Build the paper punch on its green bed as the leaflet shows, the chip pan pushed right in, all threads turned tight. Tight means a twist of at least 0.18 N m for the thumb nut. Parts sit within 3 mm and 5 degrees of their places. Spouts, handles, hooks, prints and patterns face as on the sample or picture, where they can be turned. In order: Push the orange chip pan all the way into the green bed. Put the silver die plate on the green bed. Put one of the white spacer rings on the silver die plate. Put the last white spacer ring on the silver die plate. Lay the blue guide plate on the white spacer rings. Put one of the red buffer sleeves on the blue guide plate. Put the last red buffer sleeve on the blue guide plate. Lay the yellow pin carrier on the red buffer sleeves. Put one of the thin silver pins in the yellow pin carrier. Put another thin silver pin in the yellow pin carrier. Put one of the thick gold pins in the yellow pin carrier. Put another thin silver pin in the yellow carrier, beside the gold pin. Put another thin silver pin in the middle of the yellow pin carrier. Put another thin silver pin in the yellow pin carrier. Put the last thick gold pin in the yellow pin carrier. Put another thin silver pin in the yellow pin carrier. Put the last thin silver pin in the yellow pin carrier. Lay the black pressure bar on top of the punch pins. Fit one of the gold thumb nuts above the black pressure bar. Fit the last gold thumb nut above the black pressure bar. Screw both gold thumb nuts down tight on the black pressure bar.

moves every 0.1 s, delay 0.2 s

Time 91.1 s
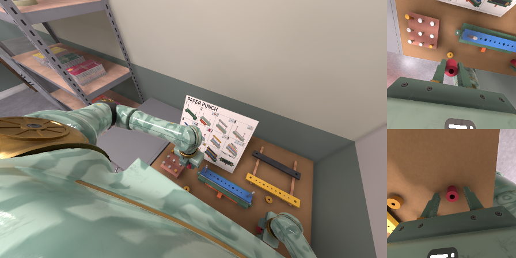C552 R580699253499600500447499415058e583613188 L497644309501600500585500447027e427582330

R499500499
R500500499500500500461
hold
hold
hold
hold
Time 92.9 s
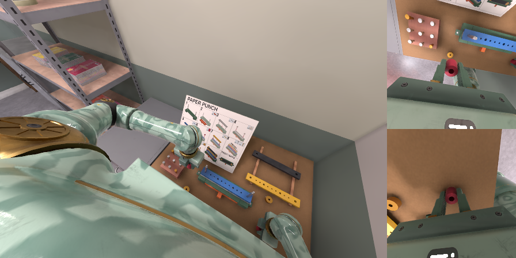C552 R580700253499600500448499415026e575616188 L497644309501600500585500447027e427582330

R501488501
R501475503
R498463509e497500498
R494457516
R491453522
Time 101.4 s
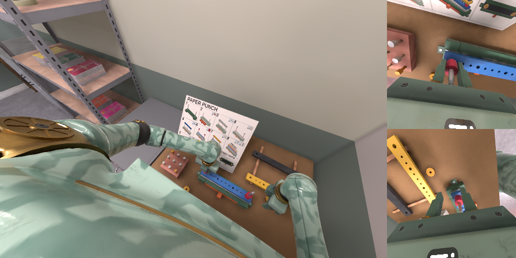C552 R581665277499600500434499425042e570619206 L517679315499600499586501448027e450598321

hold
hold
L499501500500500500516
L500500500
L500499500500500501500
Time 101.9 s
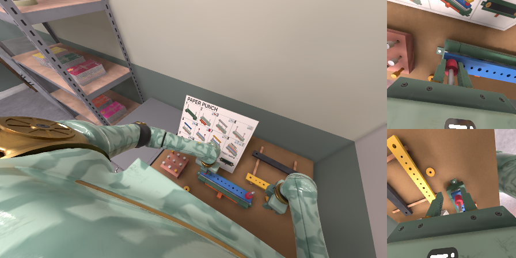C552 R581665277499600500433499425042e570619206 L518681315499600500586500448027e451599320

hold
hold
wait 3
R507507506500499500508 L500488500
R516515512500498500500 L500475500
R526522519500496500500 L501462501
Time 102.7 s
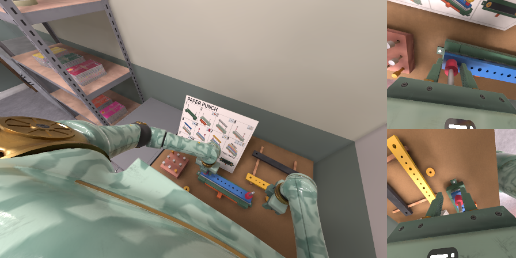C552 R581665277499600500434499425042e570619206 L518681315499600500586501448043e451599320

R532527524500494500500 L500453501
R536530527501494500500 L498447501500500500500
R536531527501494499500 L493451504
R536530526501494499500 L479471513
R533530525501494500500 L465493522
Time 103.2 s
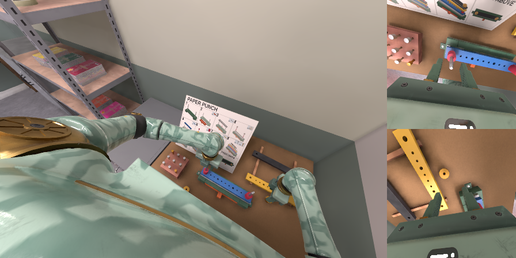C552 R594677287498600499439498420050e580614218 L517661316499600500585501448043e447592327

R522528518501495499500 L458512526
R511527509501496499500 L457520526500501500500
R504524503 L459522525
R501518500 L463520522
R500510500 L472516517
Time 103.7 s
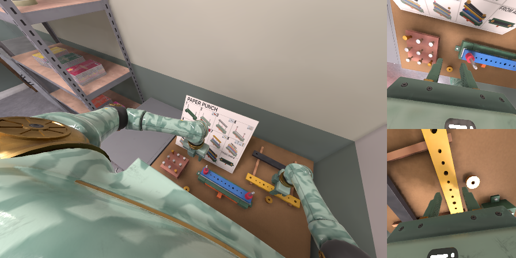C552 R607693297499600499447499415050e585605238 L501658326499600500585501448043e431586328

L480511512500500499500
L490505506
R500500499
hold
hold
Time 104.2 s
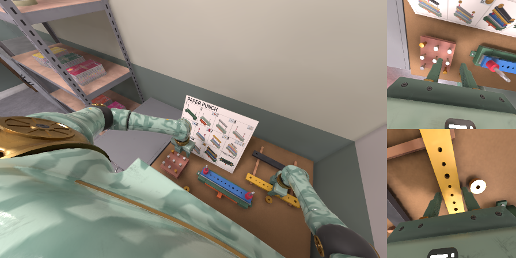C552 R608698298499600500448499415050e584602244 L488665334500600500585500447043e421583326

hold
hold
R500500499500500500480
hold
hold
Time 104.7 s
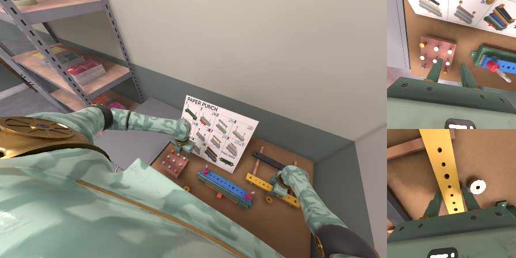C552 R608698298499600500448499415050e584602244 L488665334500600500585500447043e421584326

R500499500
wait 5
R500498500
hold
hold
R500499500
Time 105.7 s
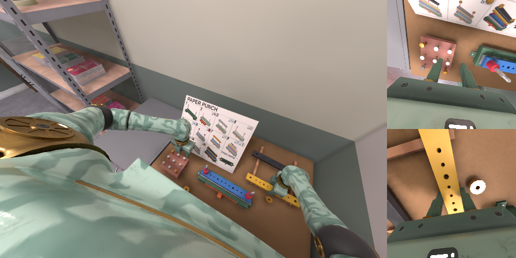C552 R608698297499600500448499415040e584602243 L488665334500600500585500447043e421584326

R500497500
R499488501
R496477500
R485468500
R473464500
R463463501
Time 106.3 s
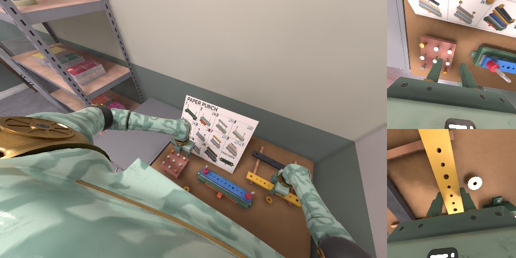C552 R607692298500600500448500415040e585605238 L488665334500600500585500447043e421584326

R458464502
R457466503
R457467502
R457467502
R456466502
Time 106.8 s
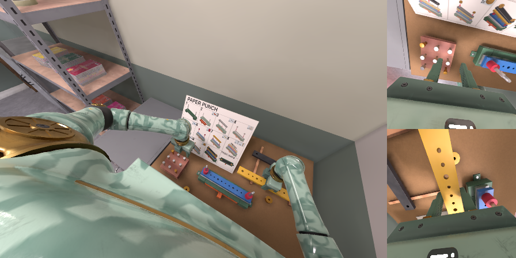C552 R587674298500600500448500415040e578612227 L488665334500600500585500447043e421584326

R456467503
R455468503
R454472503
R451477503e478500508
R450490503e491499506
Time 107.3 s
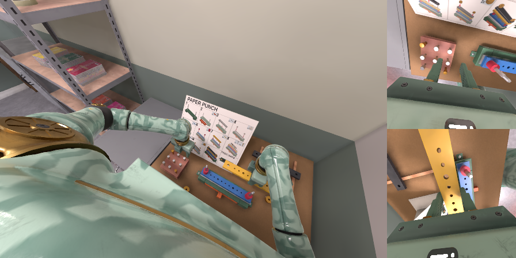C552 R566657299500600500447500415040e564616228 L488665334500600500585500447043e421584326

R455502502e501498505
R464507501e501498504
R476508501e499499502
R487505501
hold
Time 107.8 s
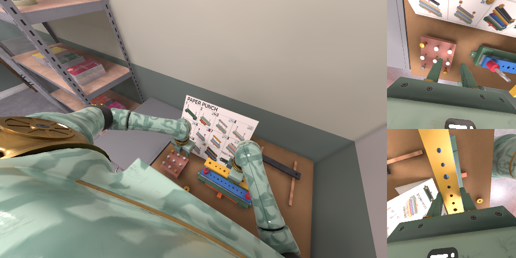C552 R544655300500600500448500415040e558615231 L488665334500600500585500447043e421583326

hold
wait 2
R500502499
R500506499
R500507499
R500506499
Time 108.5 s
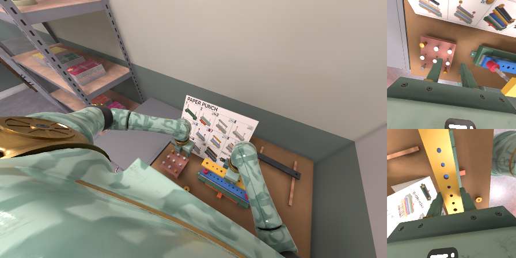C552 R542656300499600500448499415040e558615231 L488665334500600500585500447043e421583326

R500506499
R500505499
R500502500
R500500500
hold
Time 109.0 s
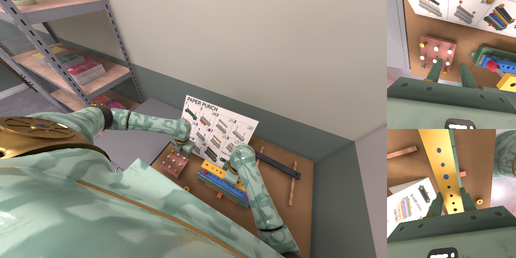C552 R542660300499600500448499415040e559615231 L488665334500600500585500447043e421583326

hold
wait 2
R500510500
R500522500
R501526500
R501524500501500500500
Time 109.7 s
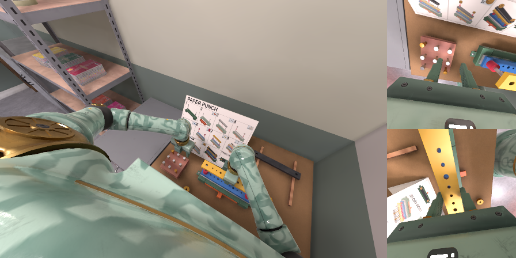C552 R542661300499600500448499415040e560615231 L488665334500600500585500447043e421583326

R500518500
R500512500
R500505500
hold
hold
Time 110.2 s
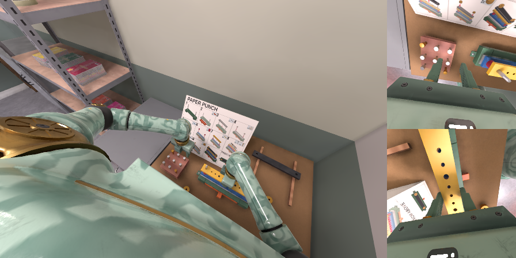C552 R542674300499600500448500415040e562615231 L488665334500600500585500447043e421583326

R500499500
hold
hold
hold
R500500500500500500515
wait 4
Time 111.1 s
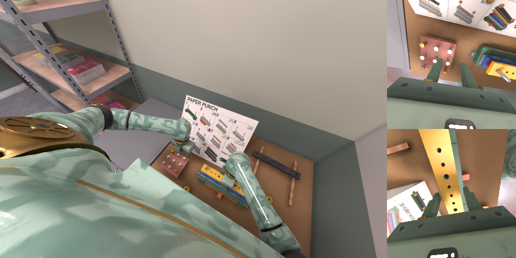C552 R542674301499600500448500415055e562615231 L488665334500600500585500447043e421583326

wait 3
R500500499
hold
hold
R503489498 L500501500500504500489
R508479495500499501500 L500503500500509500500
R521478486502496504500 L500505500500514500500
R535484478504492507500 L500506500500517500500
R543489473505489510500 L500506500500519501500
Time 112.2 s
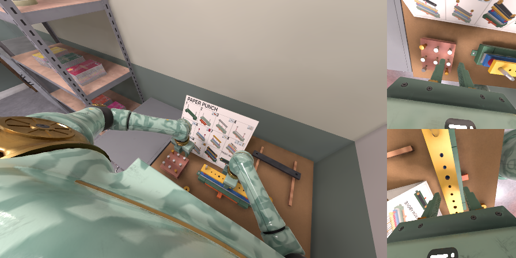C552 R544668299498600501449499414055e563615230 L488666334500600500580500440032e421584326

R547492471505488511500 L500506500500520501500
R548495473504489511500 L500506501500520500500
R549497477504489511500 L499506501500520499500
R549501483503489511500e530488481 L499506501500519500500
R553504488503488511500e525488491 L499506500501519500500
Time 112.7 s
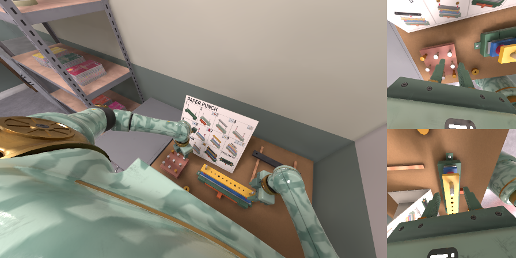C552 R565664287482598507464500407055e582615211 L487669335499600499557500418032e422585326

R553507494502489511500e521488503 L501506500501519500500
R552511497502489511500 L500507501500520500500
R548516500502489510500 L499507502500520500500
R540520500502490509500 L499506501500519500500
R525522500501492507500 L499506500500519500500
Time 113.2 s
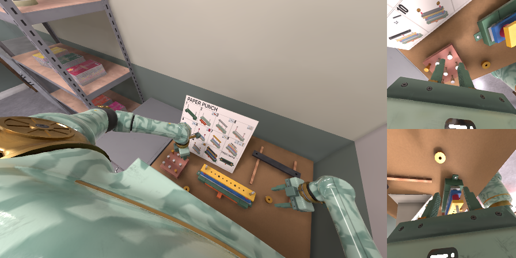C552 R594668281458591505486499401055e595608209 L487673335500600500521500402032e423585326

R510521499500494505500 L499506500500520500500
R501513499 L500506501500520500500
L500506501500519500500
L499506500500519500500
L499506500500519500500
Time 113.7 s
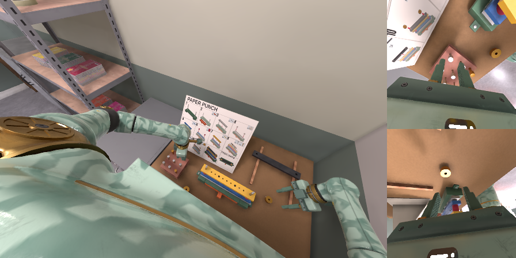C552 R603677281449586501497500400055e597604222 L487677336500600500485499401032e425586326

R500500500 L499506501500519500500
L500506501500518500500
L500508501500514500500
L500510500501509500500
L500513499501505500500
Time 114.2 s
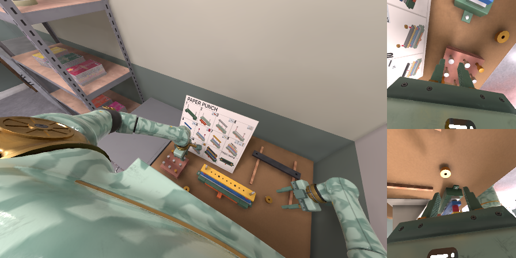C552 R603677281449586501497500400055e597604222 L487680336499600499456499410032e426587326

L499515500
L499511500
hold
hold
hold
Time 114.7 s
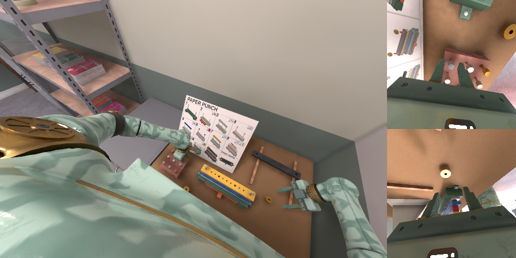C552 R603677281450586501497500400055e597604222 L487686336499600500448500415032e429590325

hold
L500500500500500500477
hold
hold
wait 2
L500499499500500500494
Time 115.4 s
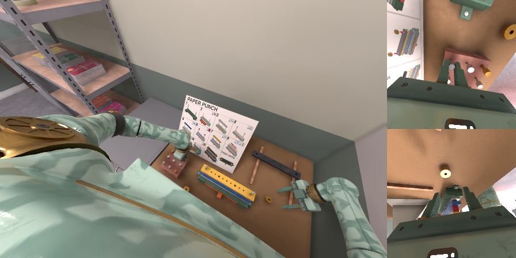C552 R603677281450586501497500400055e597604222 L487686336499600500448500415014e429590324

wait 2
L499500500
L499498500
L499488500
L500475499
L502462499
L505453499
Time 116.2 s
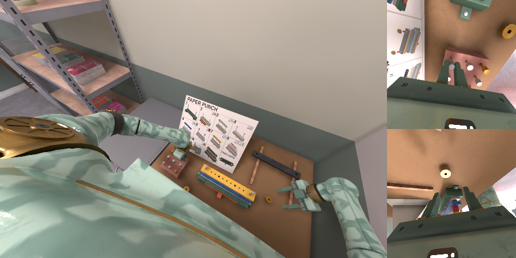C552 R603677281449586501497499400055e597604222 L487684336499600500448500415013e428589325

L515453497
L527458494
L539465491
L545472489
L548478485499499500500
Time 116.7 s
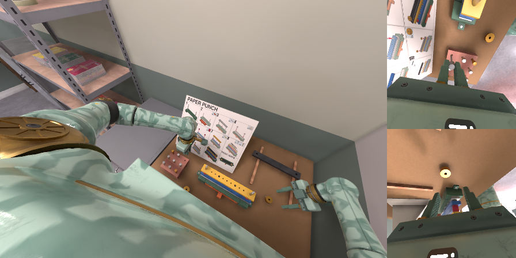C552 R603677282450586501497500400055e597604222 L495661335500600500448500415013e426581330

L548482481
L545487475
L544491470
L543495466
L541497465
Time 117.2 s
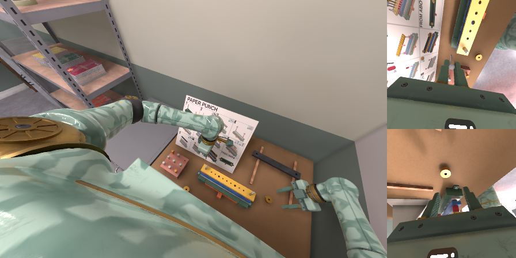C552 R603677281450586501497499400055e597604222 L519651325499600499449499414013e447582334

L540499463
L539499464
L540500463
L540499463
L538499464
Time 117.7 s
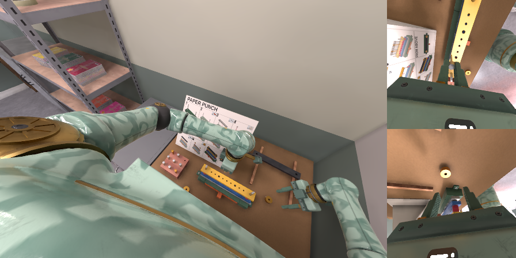C552 R603677281450586501497499400055e597604222 L539650308499600500449499414013e471585329

L535499467
L527500475
L518499483
L508499491
L502499497
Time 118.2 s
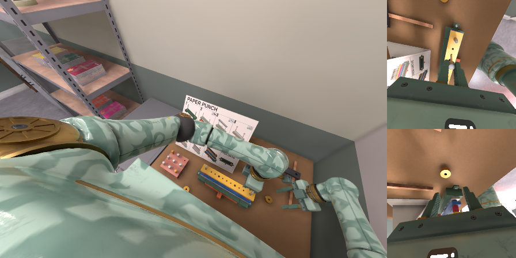C552 R603677282450586501497500400055e597604222 L558650291499600500449499414013e491586318

hold
hold
hold
L500506501499500502500
L500511501499500503500
L500511500
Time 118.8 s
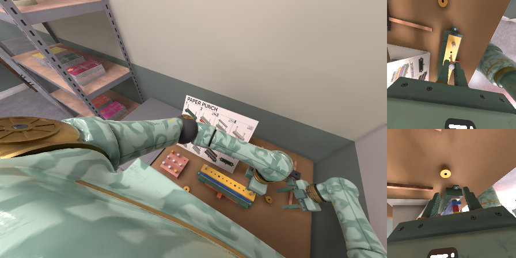C552 R603677282449586501497500400055e597604222 L560650289499600500449500414013e493586316

L500509500
L499508500
L499507500
L500507500
L500507500
